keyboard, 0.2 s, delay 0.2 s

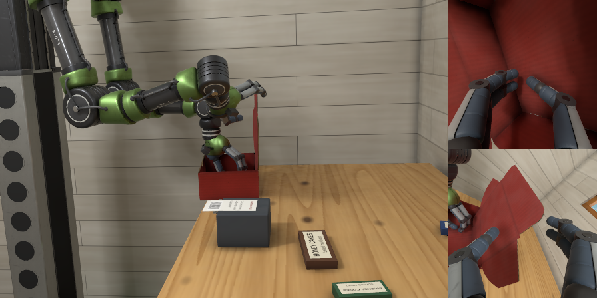R 62 143 1329, 58 16 80, 59 -76 -28, 78, tips 0 -48 145, 12 47 146, -12 47 146. L 27 380 1491, 56 76 -34, -64 65 40, 13, tips 0 15 145, 12 -15 146, -12 -14 146. Base. Camera 1187, -1 19 98, 100 4 0

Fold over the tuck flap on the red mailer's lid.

R> d5 f3 w10 k3 q2 l4 L> z30
